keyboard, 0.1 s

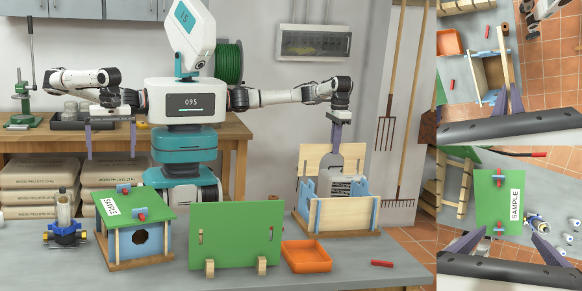R -339 481 1498, 0 100 0, -96 0 -29, 128. L 471 511 1745, 0 100 0, -18 0 98, 9. Base. Camera 1592, 1 28 96, 100 -4 0

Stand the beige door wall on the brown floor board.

L> d2 f7 w3 j1 x8
